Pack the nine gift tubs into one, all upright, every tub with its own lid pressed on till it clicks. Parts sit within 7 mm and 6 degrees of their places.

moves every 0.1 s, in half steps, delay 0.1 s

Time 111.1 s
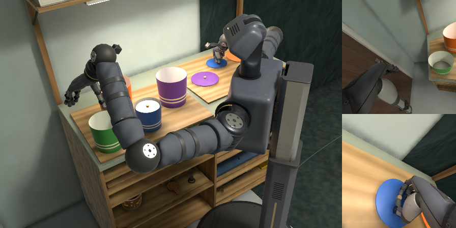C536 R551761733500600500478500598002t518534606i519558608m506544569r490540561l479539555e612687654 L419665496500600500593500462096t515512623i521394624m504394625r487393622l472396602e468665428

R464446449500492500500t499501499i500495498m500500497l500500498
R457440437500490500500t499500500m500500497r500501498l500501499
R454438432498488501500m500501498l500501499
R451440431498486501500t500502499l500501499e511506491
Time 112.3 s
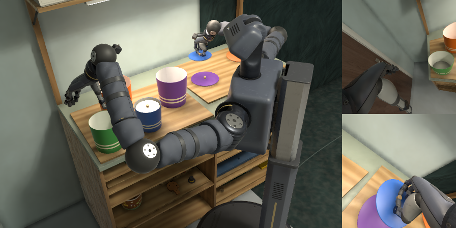C536 R521725689500600501447500585002t518534606i518557608m506545563r490542557l478542551e613686653 L419665496500600500593500462096t515512623i521394624m504394625r487393622l472396602e468665428

R445458421498478501500i501494497
R443462422500476500500i501495497
R442466421500476500500t500501499i501495498
R443468418497474499500i501496498
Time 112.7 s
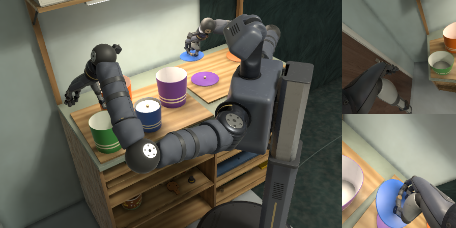C536 R509716671500600501433499575002t518534606i518557608m506545563r490543556l478542551e603685658 L419665496500600500593500462096t515512623i521394624m504394625r487393622l472396602e468665428

R443470418497474499500t500499500i501497499m500500502r500500502l501500501
R442476416500474500500m500500503l501499502e437484515
R442482416500474500500i500497498r500499503e433478513
R441488414498474501500t500501499m500499502l500499502
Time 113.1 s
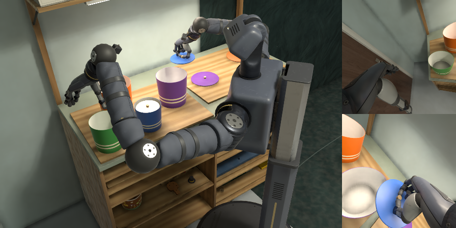C536 R496711652500600500420500560004t518532606i519557608m506545565r490542558l479541552e589681661 L419665496500600500593500462096t515512623i521394624m504394625r487393622l472396602e468664428

R441494414498476501500
R441498414500476500500
R441504414500476500500
R441510414498476501500e420484495
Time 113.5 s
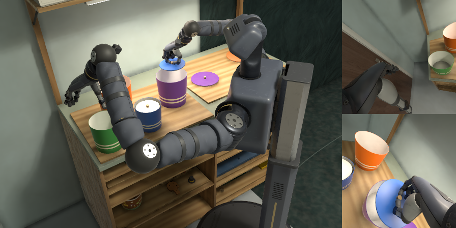C536 R483709633500600500410500544003t518532606i518557608m506544567r490541559l478540554e571679662 L419665496500600500593500462096t515512623i521394624m504394625r487393622l472396602e468664428

R442514416498478501500
R442520416500480500500m500500501r500500501
R443526418500482500500
R443532418498482501500
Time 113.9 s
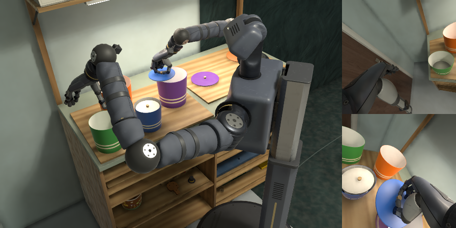C536 R470713615501600500404501529003t518532606i518557608m506543567r490541560l478540554e552677659 L419665496500600500593500462096t515512623i521394624m504394625r487393622l472396602e468664428

R444534420499484503500
R448536426501486502500
R454536432500488500500t500502499i501496498m500501500r500500499
R466530448498492501500m500501499l500500499
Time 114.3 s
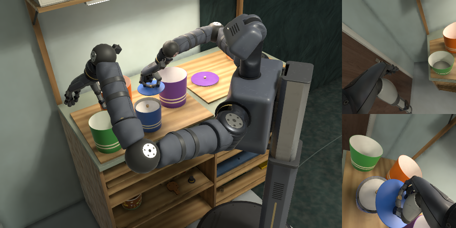C536 R458721598501600500401501517003t518532606i518557608m506543567r490541560l478540554e535679653 L419665496500600500593500462096t515512623i521394624m504394625r487393622l472396602e468664428

R476522465499496503500t500503499i501495498m500501498r500501498l500501499
R490510483t500502499i501496498m500500497l500501498
Rt499500499i500497499m500500499l501500499
Rm500500501l501500501
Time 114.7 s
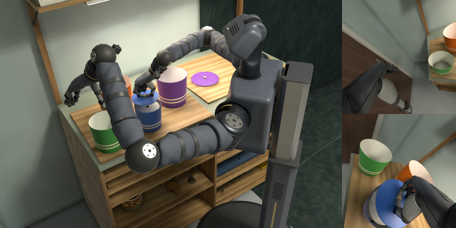C536 R454725591500600500401500514003t518533606i519557608m506544565r490542558l478541553e530681650 L419665496500600500593500462096t515512623i521394624m504394625r487393622l472396602e468664428

Rr500499501l501499502
Rm500500502
hold
R498498501
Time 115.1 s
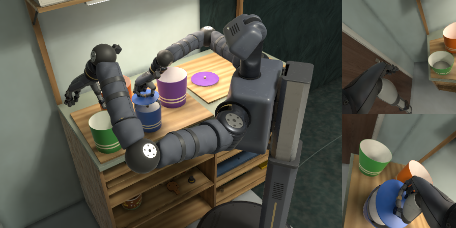C536 R454725591500600500401500514003t517532606i518557608m506544567r490541559l479540554e531681650 L419665496500600500593500462096t515512623i521394624m504394625r487393622l472396602e468664428

hold
hold
hold
R510512489500502500500e495498496
R520526479500504500500e492504495
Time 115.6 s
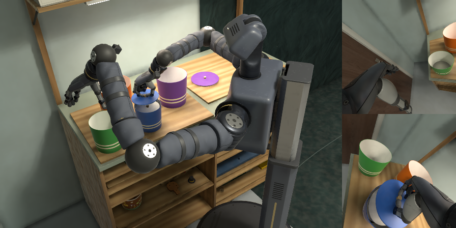C536 R454725591500600500401500515003t517532606i518557608m506544567r490541559l479540554e530680650 L419665496500600500593500462096t515512623i521394624m504394625r487393622l472396602e468664428

R516530483500506500500e492508495
R506526494500506500500
R500518500
R498510501
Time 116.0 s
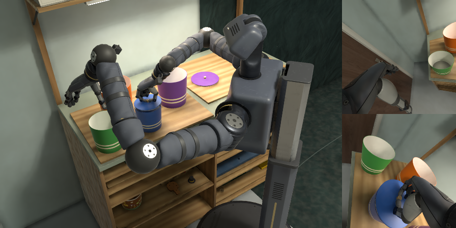C536 R456731588500600500402500519003t517532606i518557608m506544567r490541559l479540554e529682649 L419665496500600500593500462096t515512623i521394624m504394625r487393622l472396602e468665428

R498506501
R497504502
R496504500501500502500
R497504499500500504500
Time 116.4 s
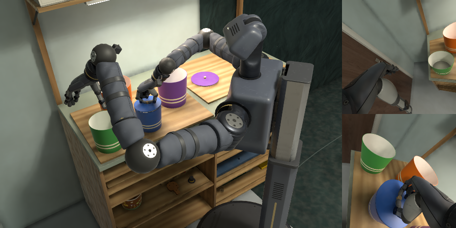C536 R456732588500600500402500519003t517532606i518557608m506544567r490541559l479540554e529683649 L419665496500600500593500462096t515512623i521394624m504394625r487393622l472396602e468664428

hold
R503502501
hold
hold
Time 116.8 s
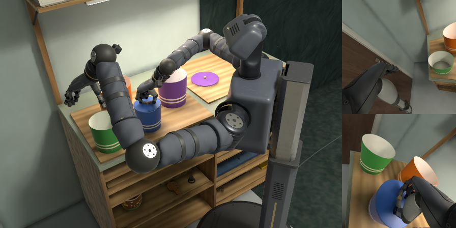C536 R456733588498600500402498518003t517532606i518557608m506544567r490541559l479540554e529684649 L419665496500600500593500462096t515512623i521394624m504394625r487393622l472396602e468664428

hold
R500502500
R500504500
hold
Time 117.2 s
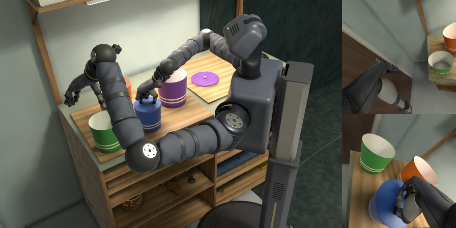C536 R455733588498600500402498519003t517532606i518557608m506544567r490541559l479540554e529684649 L419665496500600500593500462096t515512623i521394624m504394625r487393622l472396602e468664428

hold
Rt501502499i501497498r499500501
Ri501496498r499500500
Rt501503499m500500499r500501499l500501499
Rt500501499
R500504500t500502499i501495498m500500498r500501498l500501498
R500512500t500503499m500500498
R500522500i501494497m500501498r500501498l500500498
R500534500m500501498
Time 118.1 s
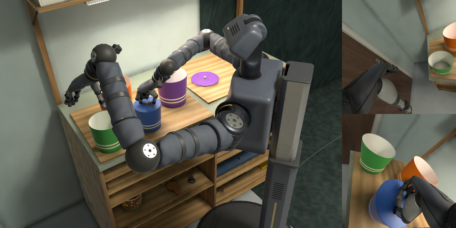C536 R456734588497600500402497519002t518533606i519557607m506544565r490542558l478541552e529684650 L419665496500600500593500462096t515512623i521394624m504394625r487393622l472396602e468664428

R500542500t500503498i500494498
R500544500m500500499l500501499
hold
R499542503501500495500
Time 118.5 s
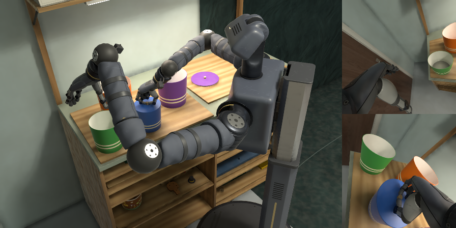C536 R456734588495600500402495519002t517534604i518559606m506545563r490543556l478542551e530685650 L420665496500600500593500462096t515512623i521394624m504394625r487393622l472396602e468664428

hold
R499538503
R499524503
R498506501
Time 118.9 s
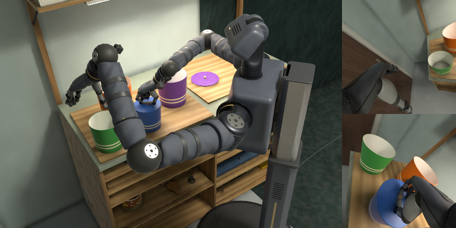C536 R456734588495600500402495518002t517534604i518559606m506545563r490543556l478542551e530685650 L420665496500600500593500462096t515512623i521394624m504394625r487393622l472396602e468665428

R498498501
R498492501i501494498r499500499
R500478500
R500460500t500503498
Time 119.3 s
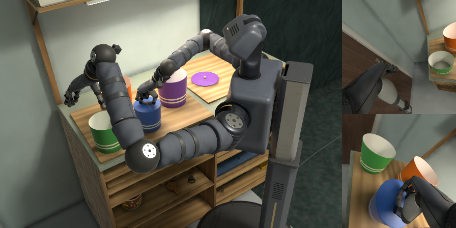C536 R455733588498600501402498518002t518534606i518558608m506545563r490543556l478542551e529683649 L419665496500600500593500462096t515512623i521394624m504394625r487393622l472396602e468665428

R497440499
R493424497t500501499i501496498
R489408490t500502498i501495497l501500501
R483400487500498500500t500503498i501494497
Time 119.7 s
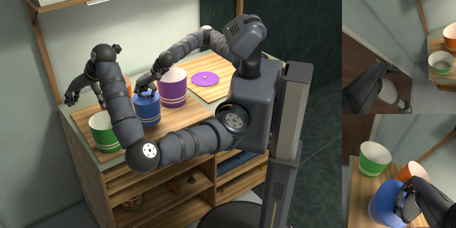C536 R455719588498600501402497518003t518534606i519558608m506545563r489543556l478542550e528675648 L419665496500600500593500462096t515512623i521394624m504394625r487393622l472396602e468664428

R471400480500496500500
R462406472500496500500
R447424460500492500500
R433446452500490500500
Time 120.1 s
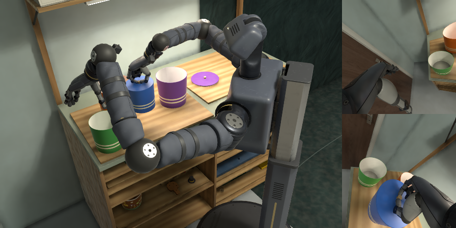C536 R447698583498600501401497516002t518534606i518558608m506545563r489543556l478542551e521666640 L419665496500600500593500462096t515512623i521394624m504394625r487393622l472396602e468664428

R422468445500488500500
R416484439500486500500
R415496437501486502500
R416504439499486503500
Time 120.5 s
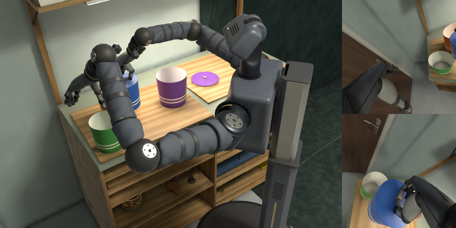C536 R430692570499600500400499506002t518534606i518558608m506545563r489543556l478542551e508663624 L419665496500600500593500462096t515512623i521394624m504394625r487393622l472396602e468664428

R425510447499488503500
R436512457499492503500
R452512468499494503500
R468510478
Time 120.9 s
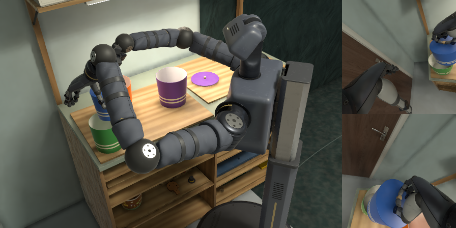C536 R415694559498600500400498498002t518534606i518558608m506545563r489543556l478542551e500665609 L419665496500600500593500462096t515512623i521394624m504394625r487393622l472396602e468664428

R485506491
R496502498501500502500
hold
hold
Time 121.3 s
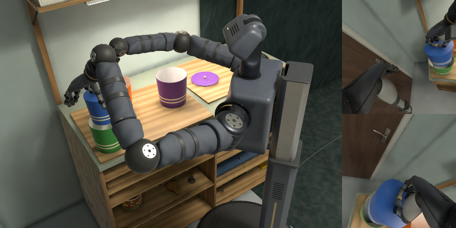C536 R411695556498600500400498497002t518534606i518558608m506545563r489543556l478542551e499666607 L419665496500600500593500462096t515512623i521394624m504394625r487393622l472396602e468664428

hold
hold
hold
hold
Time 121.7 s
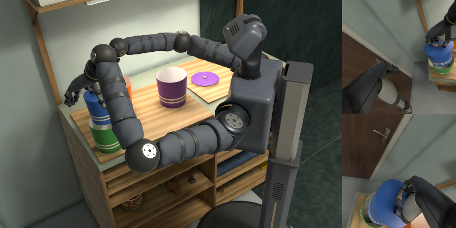C536 R411695556498600500400498497002t518534606i518558608m506545563r489543556l478542551e499666607 L419665496500600500593500462096t515512623i521394624m504394625r487393622l472396602e468664428

hold
R503516501499500503500
R504534500499500505500
R503556501499500505500
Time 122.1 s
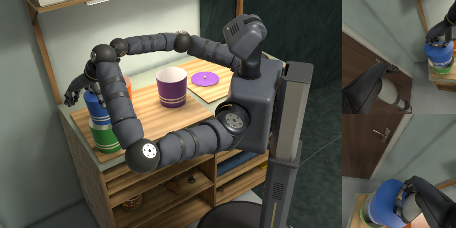C536 R412697557496600500400496497002t518534606i518558608m506545563r489543556l478542551e499668609 L419665496500600500593500462096t515512623i521394624m504394625r487393622l472396602e468665428

R503572501
R500586500
R500592500
R500588500
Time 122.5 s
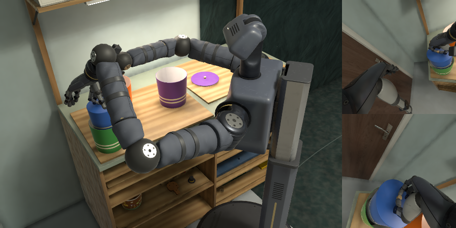C536 R412714557494600500400494497002t518534606i518558608m506545563r489543556l478542551e499677612 L419665496500600500593500462096t515512623i521394624m504394625r487393622l472396602e468664428

R502578499
R503560501
R500542500
R500526500
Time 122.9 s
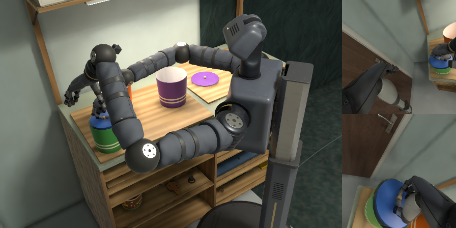C536 R412730557494600500400494497002t518534606i518558608m506545563r489543556l478542551e498683613 L419665496500600500593500462096t515512623i521394624m504394625r487393622l472396602e468664428

R502514499
hold
hold
Rt500501499i501497498
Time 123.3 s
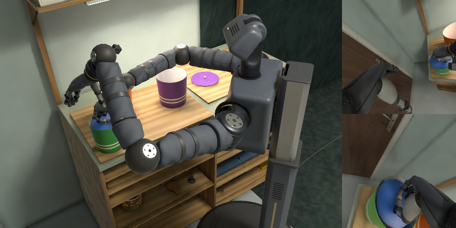C536 R412733556494600499400494497002t518534606i518558608m506545563r489543556l478542551e498684613 L419665496500600500593500462096t515512623i521394624m504394625r487393622l472396602e468664428

R500500500t500500501i500499500
R500496500t500498500i500501500
R500492500t500496501i499503500
R500486500t500496500i500504499
R502480503t499493500i499509500m500499503r500499502l500499501
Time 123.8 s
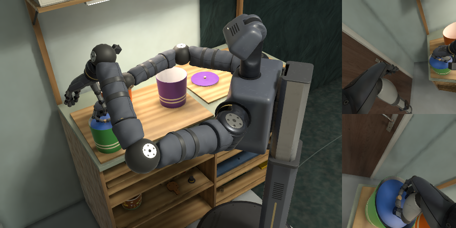C536 R412731556494600500400494497008t518530607i518561608m506545563r489543556l478542551e498684613 L419665496500600500593500462096t515512623i521394624m504394625r487393622l472396602e468665428

R511476519500502500500t499495500i499508500m500499507r500500504l501498505
R524474539500504500500m500498507r500499504l500499503
R538468561500508500500m500500506r501497504l501498505
R550462577500512500500m500500504r501498504l500499504
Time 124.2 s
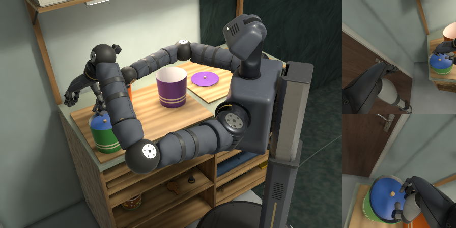C536 R416725564494600500400494500015t517525607i517569608m506543571r490541561l478540555e503680621 L419665496500600500593500462096t515512623i521394624m504394625r487393622l472396602e468665428

R556460583501514497500m500500503r500499504
R557462585501514497500m500500502r500501503
R559466586499516498500r500500502l501500501
R562468586499516498500r500500502l501500501
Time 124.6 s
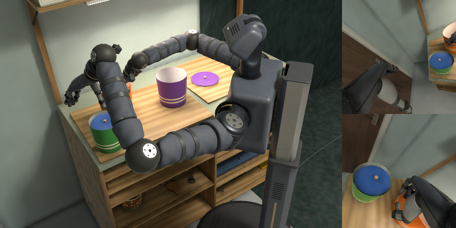C536 R429717583494600500401494511016t517525607i517569608m506543574r490541565l478539559e515676637 L419665496500600500593500462096t515512623i521394624m504394625r487393622l472396602e468665428

R564472585501518497500
R566476584501520497500
R568480585499522498500
R568484585499522498500
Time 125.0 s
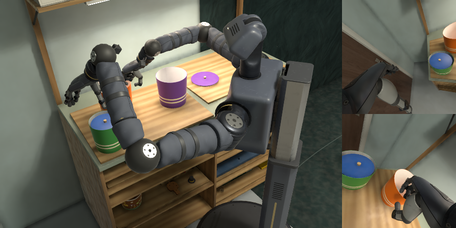C536 R443712602495600501404495526016t517525607i517569608m506544574r490541566l479539559e530673649 L419665496500600500593500462096t515512623i521394624m504394625r487393622l472396602e468665428

R570488584501522497500
R572492583501524497500
R573498582499526498500
R574500579499526498500
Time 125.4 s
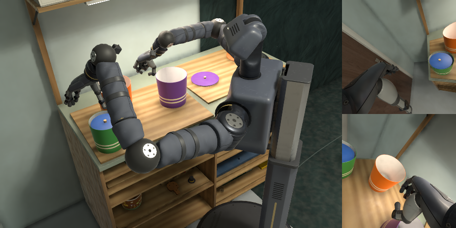C536 R459710620496600501410496543016t517525607i517569608m506544574r490541566l479539559e548674658 L419665496500600500593500462096t515512623i521394624m504394625r487393622l472396602e468665428

R576504578501526497500
R577510577501526497500
R578514574499528498500
R580518573499528498500
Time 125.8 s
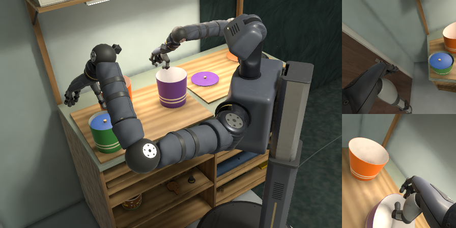C536 R476712637497600501421496561016t517525607i517569608m506544574r490541566l479539559e567678662 L419665496500600500593500462096t515512623i521394624m504394625r487393622l472396602e468665428

R581520570501528497500
R579524569501528497500
R580528566500528500500
R582532565500528500500
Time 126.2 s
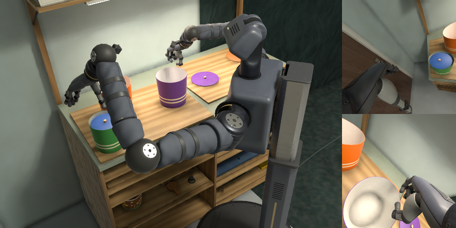C536 R494717653497600502435497576016t517525607i517569608m506544574r490541566l479539559e586682662 L419665496500600500593500462096t515512623i521394624m504394625r487393622l472396602e468665428

R584534564499526498500
R582534562499526498500
R583534559499528498500
R585534558499528498500
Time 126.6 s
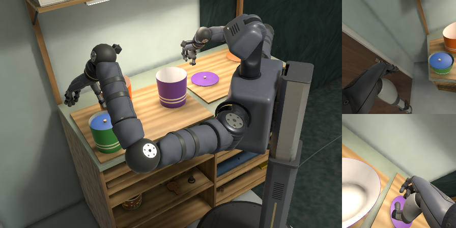C536 R512725667498600501453498588016t517525607i517569608m506544574r490541566l479539559e605685657 L419665496500600500593500462096t515512623i521394624m504394625r487393622l472396602e468665428

R587534557500526500500e572516465 Le500500500
R587534554500526500500
R589532553500526500500
R591532552501526497500
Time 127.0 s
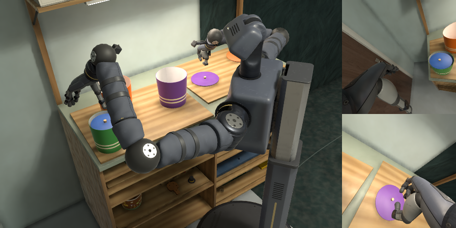C536 R532732679498600501471499596016t517525607i517569608m506544574r490541566l479539559e621688649 L419665496500600500593500462096t515512623i521394624m504394625r487393622l472396602e468665428

R590532551499526498500
R591532550500526500500e551506457
R593530549500524500500e548508456
R594530546500524500500e542506458
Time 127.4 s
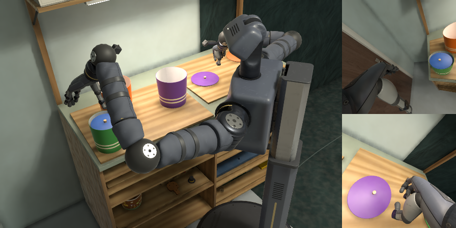C536 R552739690499600501490499600016t517525607i517569608m506544574r490541566l479539559e632689639 L419665496500600500593500462096t515512623i521394624m504394625r487393622l472396602e468665428

R595530545499522498500e537504461
R595528545499522498500e533504461
R596528542500522500500e529506463
R595528540500520500500e527504464
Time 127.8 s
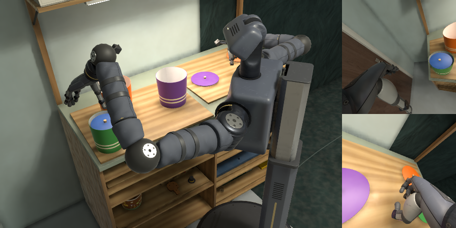C536 R573746700499600500507500600016t517525607i517569608m506544574r490541566l479539559e639690631 L419665496500600500593500462096t515512623i521394624m504394625r487393622l472396602e468664427

R600530537500518500500
R598526538502518499500
R599528536502518499500e516502476
R598524534500516500500e514508477
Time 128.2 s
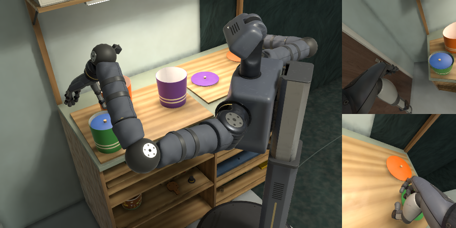C536 R595752708499600500521500598016t517525607i517569608m506544574r490541566l479539559e644690625 L419665496500600500593500462096t515512623i521394624m504394625r487393622l472396602e468664427

R600524533500514500500e510510482
R593522530500512500500e508508486
R575518522500510500500
R552512515502506499500
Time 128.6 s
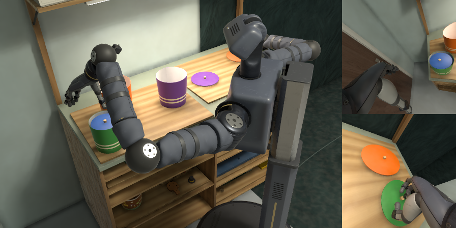C536 R615757715499600499530501595016t517525607i517569608m506544574r490541566l479539559e646692622 L419665496500600500593500462096t515512623i521394624m504394625r487393622l472396602e468665428

R526506508
hold
hold
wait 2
R500512500t501505500i501495500
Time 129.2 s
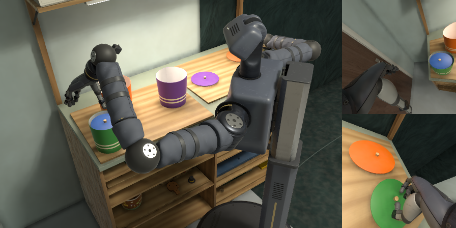C536 R618758716500600500531500595016t517525607i517569608m506544574r490541566l479539559e646692621 L419665496500600500593500462096t515512623i521394624m504394625r487393622l472396602e468665428

R500522500
R500522500i501495500
R500518500499500498500t500502500i500495500
Ri500495500
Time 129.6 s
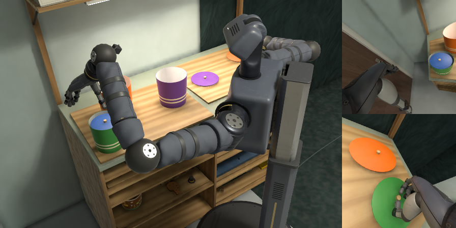C536 R618762716500600500531500595009t518530607i518564608m506543574r490541566l479539559e645693622 L419665496500600500593500462096t515512623i521394624m504394625r487393622l472396602e468665428

R500502500t500502500i500495500
Rt500503500i501495500
Rt500504500i501495500
Rt500500499i500499500
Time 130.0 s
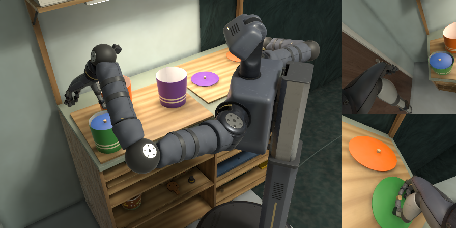C536 R618762716500600500531500595003t517532607i519558608m506543574r490541566l479539559e645693622 L419665496500600500593500462096t515512623i521394624m504394625r487393622l472396602e468665428

Rt500501498i500498498r500500499
Rt501504497i501496497m500500497r500500497l500500497
Rt501506497i501495497
Rm500500497r500500497
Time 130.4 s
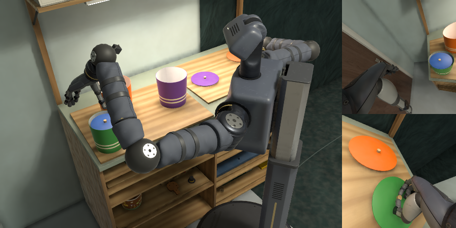C536 R618763716500600500531500595002t518533606i519558607m506544571r490540564l479539557e645693622 L419665496500600500593500462096t515512623i521394624m504394625r487393622l472396602e468665428

Rt500505498i501494498m500500497r500500497l501501498
R499500498m500500497l501501498
R492490495m500500497r500500497l501501498
R484476489500498500500m500500497r500500497l500500498e505498492
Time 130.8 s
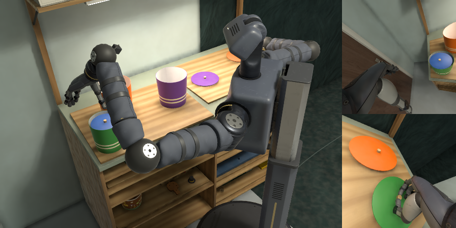C536 R617762715500600500531500595002t518534606i519558608m506544568r490541561l479540555e645692622 L419665496500600500593500462096t515512623i521394624m504394625r487393622l472396602e468665428

R465462474500494500500e509494485
R445452461500492500500m500500497r500501497l500500498e512486481
R435444451500490500500e508486486
R428442448500488500500e509482485
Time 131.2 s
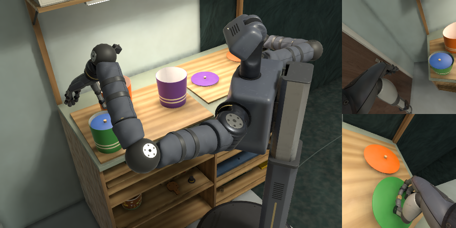C536 R607752708500600500525500597002t518534606i519558608m506544565r490541557l479540552e647690618 L419665496500600500593500462096t515512623i521394624m504394625r487393622l472396602e468664428

R427444446498486501500m500501498r499501499l500501499e505482492
R427448446498484501500e501490497
R424448445498482501500e500490500 Le500498500
R424448445498482501500e499490505
